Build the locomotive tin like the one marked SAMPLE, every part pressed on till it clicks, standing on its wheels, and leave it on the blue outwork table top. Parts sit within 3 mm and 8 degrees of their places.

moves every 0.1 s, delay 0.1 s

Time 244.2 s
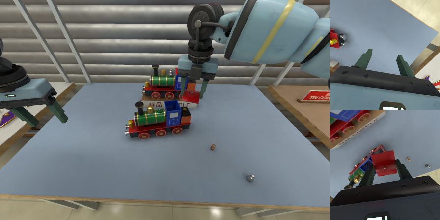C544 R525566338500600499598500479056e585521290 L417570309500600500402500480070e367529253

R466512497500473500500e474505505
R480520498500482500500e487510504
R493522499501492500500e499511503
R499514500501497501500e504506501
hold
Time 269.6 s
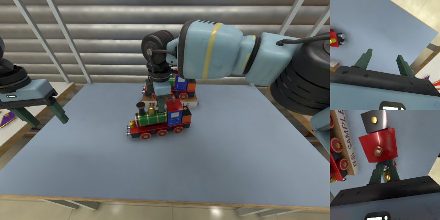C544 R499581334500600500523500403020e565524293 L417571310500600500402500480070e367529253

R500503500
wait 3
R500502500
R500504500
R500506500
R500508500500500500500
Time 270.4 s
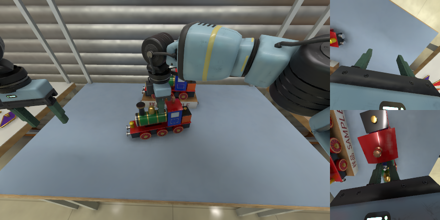C544 R499582334500600500523500403020e565525293 L417571310500600500402500480070e367529253

R500511500
R500513500
R500515500
R500516500
R501516500
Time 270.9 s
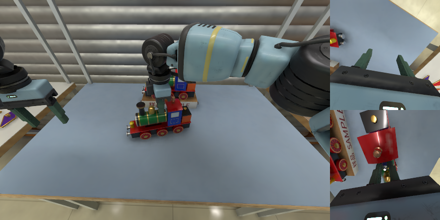C543 R498582335499600501523501403020e565525294 L417571310500600500402500480070e367529254

R501515500
R501510500
R500505500
R500501500
R500498500
hold
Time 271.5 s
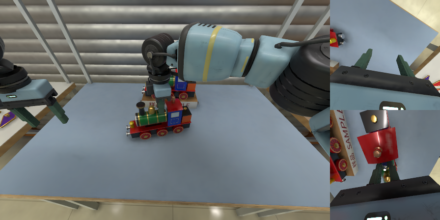C544 R498582334499600500523500403020e565525293 L417571310500600500402500480070e367529253

hold
hold
hold
R500498500
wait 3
R500500500500500500515
R500502500
hold
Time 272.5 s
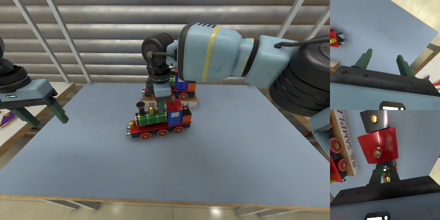C544 R498582334500600500523500403025e565525293 L417571310500600500402500480070e367529253

hold
hold
hold
hold
R500489500
R502475500
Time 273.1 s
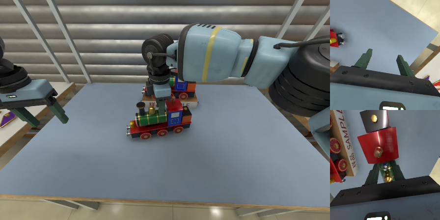C544 R499582334500600500523500403035e565525293 L417571310500600500402500480070e367529253

R507464498
R516461497
R530462494
R543467492e540480489
R552473490
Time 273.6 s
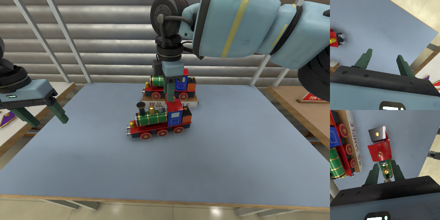C544 R508563333500600500523500403035e571517290 L417571310500600500402500480070e367529253

R555479489
R556484489
R557487489
R558489489e546498478
R557490489e543500476
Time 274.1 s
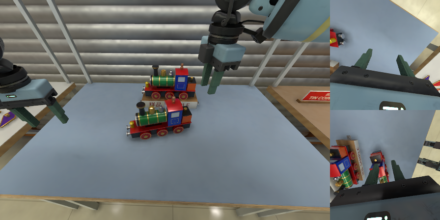C544 R539553327500600500523501403035e598512282 L417571310500600500402500480070e367529253

R555493489499500500500e539502476
R552495489
R540497492
R529497495
R515498497
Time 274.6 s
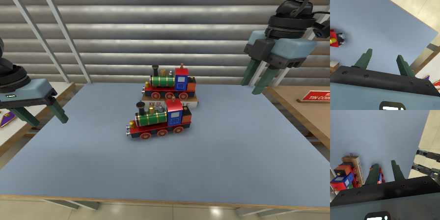C544 R565549322499600500523500403035e618513270 L417571310500600500402500480070e367529253

R504500499
hold
hold
hold
hold
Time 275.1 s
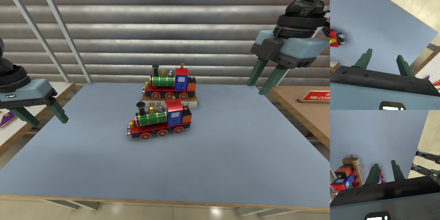C544 R568549322500600500523500403035e620514268 L417571310500600500402500480070e367529253

hold
hold
hold
hold
hold
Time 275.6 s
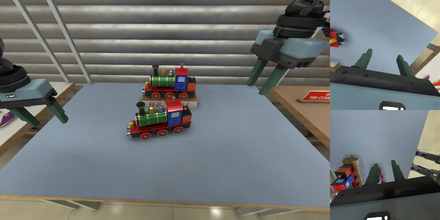C544 R568549322500600500523500403035e620514268 L417571310500600500402500480070e367529253

done
